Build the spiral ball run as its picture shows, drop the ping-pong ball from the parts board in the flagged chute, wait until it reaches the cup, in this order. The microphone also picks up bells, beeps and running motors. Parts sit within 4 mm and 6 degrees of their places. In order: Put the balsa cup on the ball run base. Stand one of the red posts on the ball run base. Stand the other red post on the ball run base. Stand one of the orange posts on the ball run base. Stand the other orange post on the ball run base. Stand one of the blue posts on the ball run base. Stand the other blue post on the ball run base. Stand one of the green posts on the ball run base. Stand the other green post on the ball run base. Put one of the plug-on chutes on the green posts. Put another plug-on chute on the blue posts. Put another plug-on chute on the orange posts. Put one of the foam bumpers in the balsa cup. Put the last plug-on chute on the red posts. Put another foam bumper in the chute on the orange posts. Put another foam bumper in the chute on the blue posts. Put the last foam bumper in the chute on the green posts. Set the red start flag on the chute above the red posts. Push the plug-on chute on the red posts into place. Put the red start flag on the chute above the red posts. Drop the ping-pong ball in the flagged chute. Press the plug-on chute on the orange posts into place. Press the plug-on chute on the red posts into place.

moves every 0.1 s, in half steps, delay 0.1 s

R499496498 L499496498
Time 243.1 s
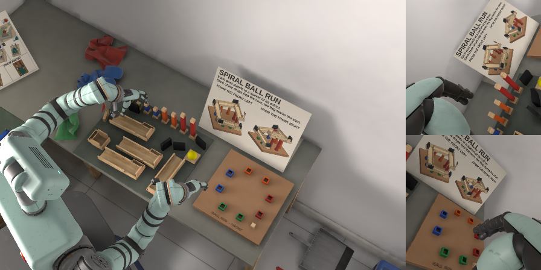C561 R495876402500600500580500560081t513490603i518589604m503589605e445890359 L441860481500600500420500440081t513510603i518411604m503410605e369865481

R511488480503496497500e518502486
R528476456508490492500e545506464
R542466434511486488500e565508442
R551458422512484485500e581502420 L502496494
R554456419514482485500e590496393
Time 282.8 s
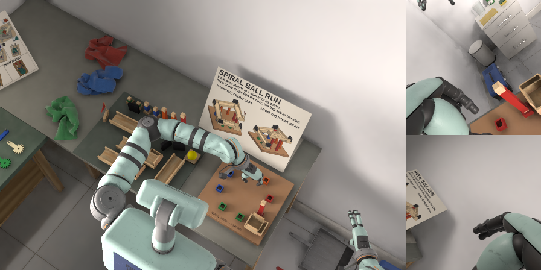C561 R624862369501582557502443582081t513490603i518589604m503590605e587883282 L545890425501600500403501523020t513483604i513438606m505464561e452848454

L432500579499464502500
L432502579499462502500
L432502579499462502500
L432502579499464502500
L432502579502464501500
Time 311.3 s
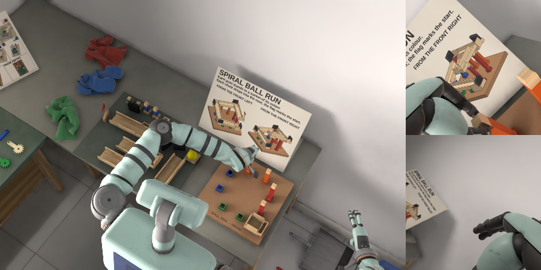C561 R624862369501582557502443582081t513490603i518589604m503590605e587883282 L551911453502600502449503414005t513474604i513451606m506463553e467847447

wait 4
L496496499
hold
hold
L496496499t502489497i502511496m500499500
L496494499t501496499i501504499m500499500
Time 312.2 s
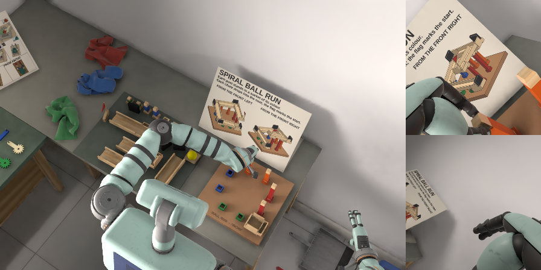C561 R624862369501582557502443582081t513490603i518589604m503590605e587883282 L551911453503600503449504414005t513474604i513451606m506463553e467847447

Lt500501500i500499500m500501500
L498494499t500501500i500499500m500501500
L498494499t500502500i500498500
L496488499t500502500i500498500
L488464505t500506500i499493499m500500501
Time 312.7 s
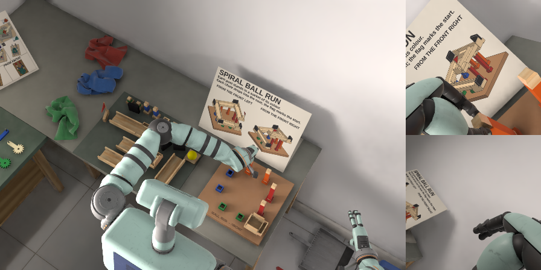C561 R624862369501582557502443582081t513490603i518589604m503590605e587883282 L551910453503600503449504414008t513477605i513449606m506463553e467846448

L476442512t499509500i499489499m500500502
L449450530t500506500m500500506
L425470549499500502500t500502500i500494500
L413486556m499500505e421486527
L411496557m499500504e420490522
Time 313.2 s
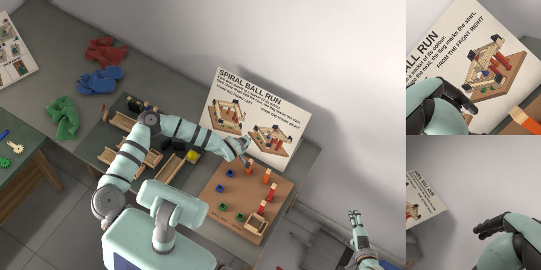C561 R624862369501582557502443582081t513490603i518589604m503590605e587883282 L539900462503600503448504414020t513484605i512438605m506464559e451839454

L411502555
L411506555498500501500
L411506555i500501500m500500501
L411508555
L413508556
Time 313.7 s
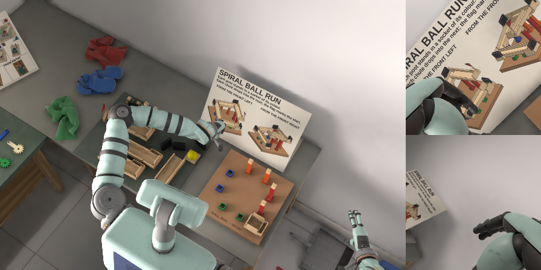C561 R624862369501582557502443582081t513490603i518589604m503590605e587883282 L515902478503600502448503414020t513483605i513438605m505464562e426840457

L413508556499500502500
L413510556e437498490
L413510556e441496487
L411508555
L411508555
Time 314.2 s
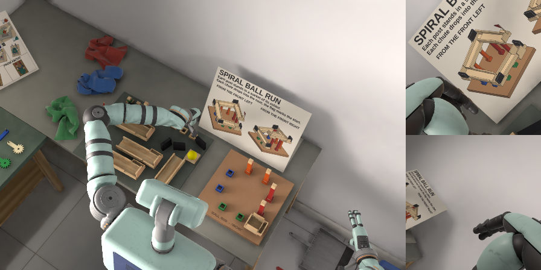C561 R624862369501582557502443582081t513490603i518589604m503590605e587883282 L491905494502600501448502415019t513483605i513438605m505464562e407839454

L413508556498500501500
L413508556
L413508556
L414508554
L414512554
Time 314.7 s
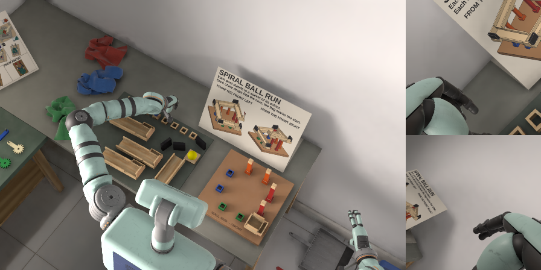C561 R624862369501582557502443582081t513490603i518589604m503590605e587883282 L467908510501600500448501415019t513483605i513438605m505464562e396840450

L414514554499500502500
L416518552
L423524548
L438532538e507522506
L459536524
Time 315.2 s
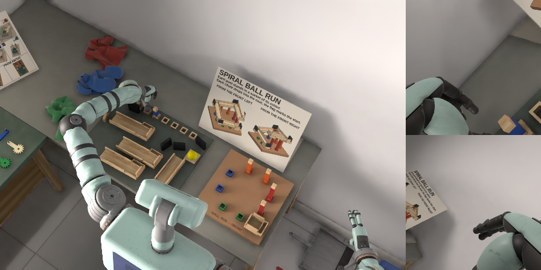C561 R624862369501582557502443582081t513490603i518589604m503590605e587883282 L445915525501600499448500415019t513483605i513438605m505464562e393845449

L480520511
L493504502
hold
hold
hold
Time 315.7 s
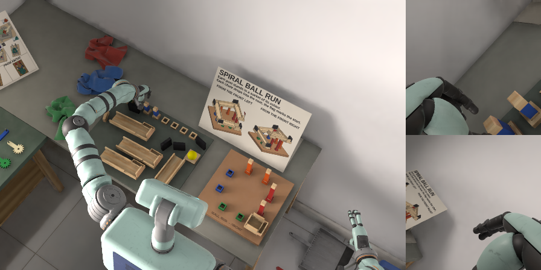C561 R624862369501582557502443582081t513490603i518589604m503590605e587883282 L441919528500600500448500415019t513483605i513438605m505464562e394847450

hold
L502498499
hold
hold
hold
L501504496500498500500t500495500i500505500
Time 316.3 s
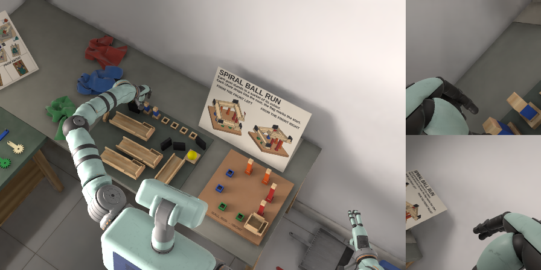C561 R624862369501582557502443582081t513490603i518589604m503590605e587883282 L442919528500600500448500415019t513483605i513438605m505464562e394847450

L501514496
L501518498t500495500i500506500
L499518498t500495500i500506500
L499512498t500496500i500506500
L499508498t500496500i500506500
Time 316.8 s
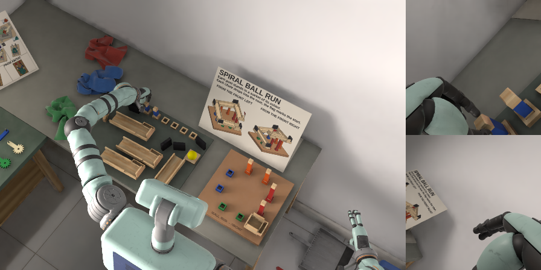C561 R624862369501582557502443582081t513490603i518589604m503590605e587883282 L442924527500600500449500414009t513476605i513446606m505464562e395850450

Lt500495500i501506500
Lt500495500i501506500
Lt500497499i501505499
Lt500492497i501509496m500500498
Lt501487495i502514494m500500497
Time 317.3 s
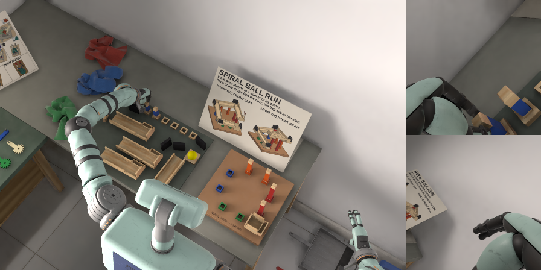C561 R624862369501582557502443582081t513490603i518589604m503590605e587883282 L442925527500600500449500414005t513475605i513450606m505464562e395850450

L501492498t501486495
L501464498t501485495m500500497
L503432495m500500497
L517412484
L532410471
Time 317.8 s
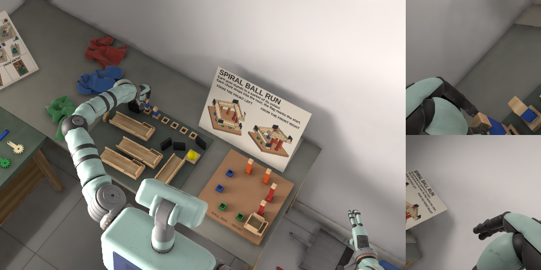C561 R624862369501582557502443582081t513490603i518589604m503590605e587883282 L444912526500600500449500414004t512474604i513451605m505463557e393844449

L548424457499500502500t502486496i502513495m500500497
L564442444
L572462436
L577476433m500500498e515480506
L579488434
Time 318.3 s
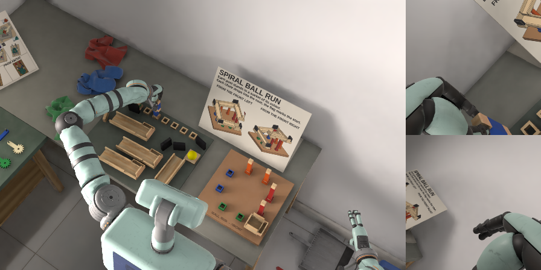C561 R624862369501582557502443582081t513490603i518589604m503590605e587883282 L462899511499600500449500414002t513472604i513452605m505463554e392835447

L580496432
L580500432m500499499
L580502432
L578502431501502498500
L578502431
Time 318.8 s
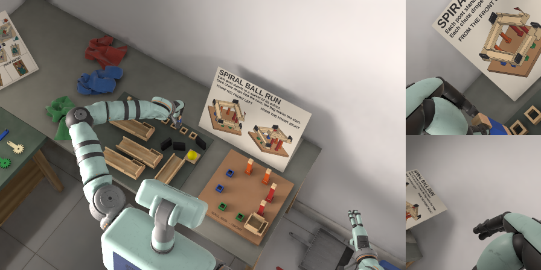C561 R624862369501582557502443582081t513490603i518589604m503590605e587883282 L484899492500600501449500414002t513472604i513452605m505462553e402835452

L580502432498502499500e567498522
L577502433
L577502433
L578502431
L577504433
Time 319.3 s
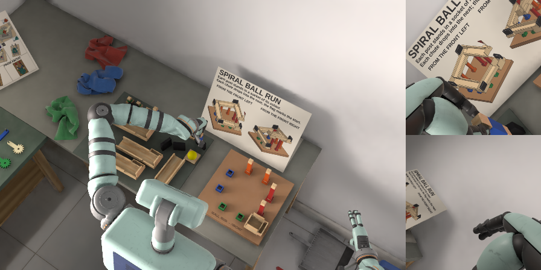C561 R624862369501582557502443582081t513490603i518589604m503590605e587883282 L506901473499600500448499415002t513472604i513452605m505462553e422836456

L577506433501502498500
L577512433
L575516435e595510492
L568524439
L557534449
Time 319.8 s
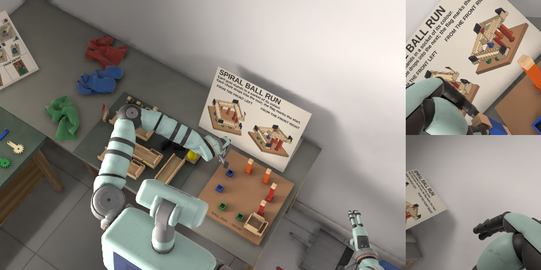C561 R624862369501582557502443582081t513490603i518589604m503590605e587883282 L528906455500600500447500415002t513472604i513452605m505462553e446839455

L533542467
L512542487
L501526496
hold
hold
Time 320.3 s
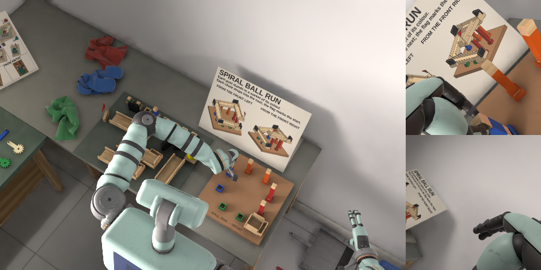C561 R624862369501582557502443582081t513490603i518589604m503590605e587883282 L533914450500600500447500415002t513472604i513452605m505462553e453845454

hold
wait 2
L496498501
hold
L496496499
hold
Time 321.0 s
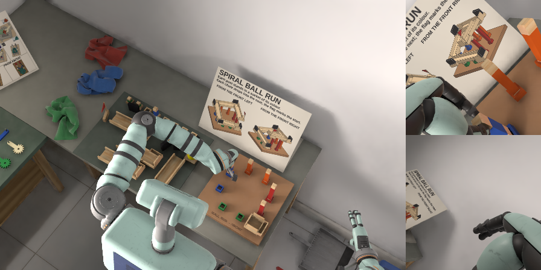C561 R624862369501582557502443582081t513490603i518589604m503590605e587883282 L532914450500600500447500415002t513472604i513452605m505462553e453845454

hold
L496498499502498499500
L496500501505496495500
L496502501505496497500
L498502499
L499506498
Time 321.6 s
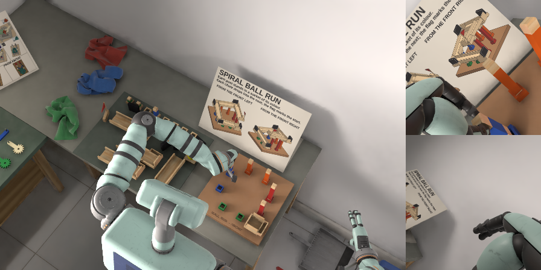C561 R624862369501582557502443582081t513490603i518589604m503590605e587883282 L532915451502600503449503414002t513472604i513452605m505462553e453846454

L498510499
L498512499
L496512499
L497510497
L499510498502500501500
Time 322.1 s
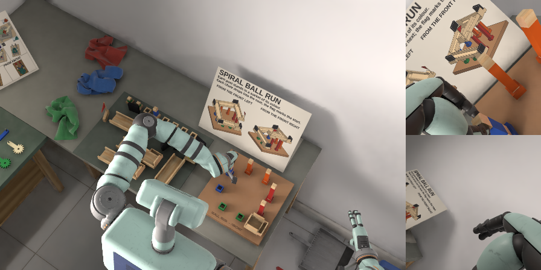C561 R624862369501582557502443582081t513490603i518589604m503590605e587883282 L532919451502600503449503414002t513472604i513452605m505462553e454848454

hold
hold
hold
Lt501494498i501506498
L498496499t499500500i500501500
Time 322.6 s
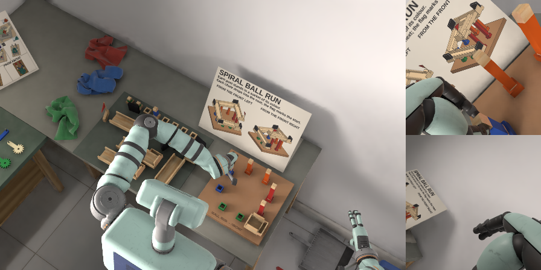C561 R624862369501582557502443582081t513490603i518589604m503590605e587883282 L532920451501600504449504414002t513472604i513452605m505462553e454849453

L498494499t500501500i500499500
Lt500501500i500498500
L498494499t501502500i500498500
L496488501t500503500i499497500
L490464506t500509500i500490500m500501504
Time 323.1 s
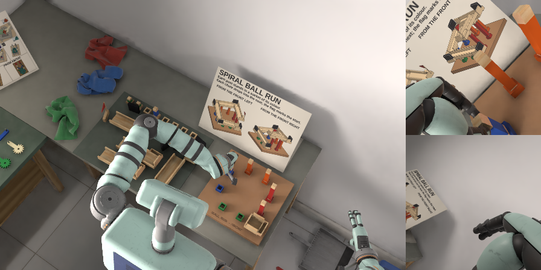C561 R624862369501582557502443582081t513490603i518589604m503590605e587883282 L532919451501600503449504414006t513475604i513449605m505462553e454848453

L480442513m500501503
L456448532499500502500i500492500m500501507e454460511
L435464551m500500505
L424480563m500500505
L421490566498502499500m500500503
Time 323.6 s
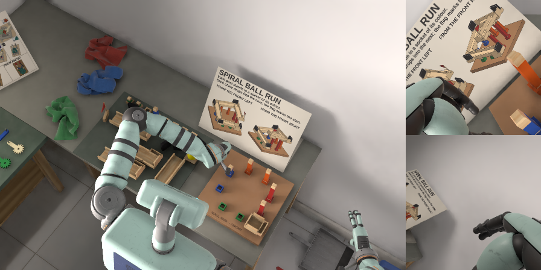C561 R624862369501582557502443582081t513490603i518589604m503590605e587883282 L522908460501600504449503414019t513483604i513439605m505464560e438840457

L421496566
L423498565498500501500
L423500565m500500501e427496493
L421502564e430496490
L421502564e435498487
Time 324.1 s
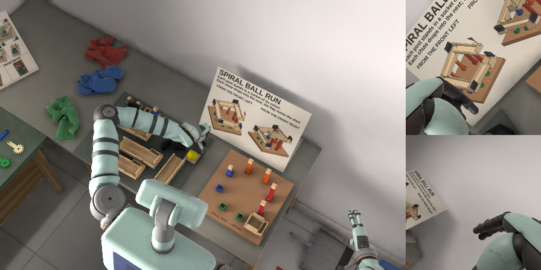C561 R624862369501582557502443582081t513490603i518589604m503590605e587883282 L501908479500600502448502414020t513483604i513439605m505464562e415839456

L421502564e444496485
L421502564500500500500
L421502564
L421504564498500501500
L421504564
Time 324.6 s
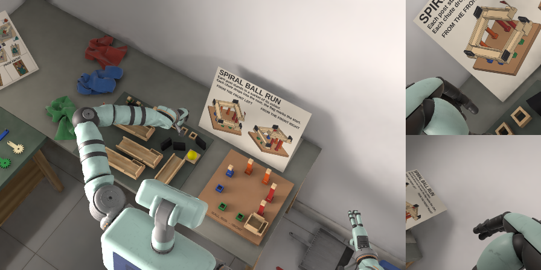C561 R624862369501582557502443582081t513490603i518589604m503590605e587883282 L479910497500600501448501414020t513483604i513439605m505464562e401839452

L423506565
L424508563500502500500
L424512561
L429516558
L445526546e507516506
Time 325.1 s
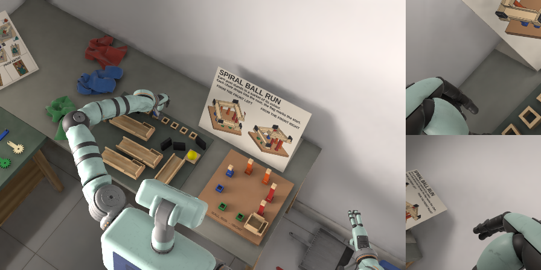C561 R624862369501582557502443582081t513490603i518589604m503590605e587883282 L459913516500600500447500415020t513483604i513439605m505464562e395841450

L463534530
L482520514
hold
L499498498
hold
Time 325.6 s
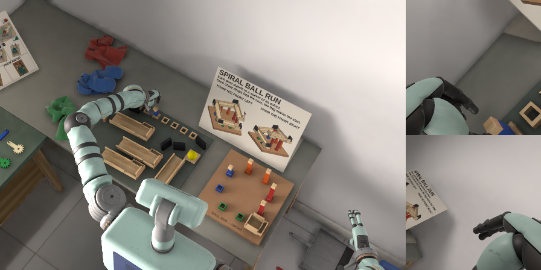C561 R624862369501582557502443582081t513490603i518589604m503590605e587883282 L452919521500600500447500415020t513483604i513439605m505464562e396844451

hold
hold
hold
L501496496
hold
hold
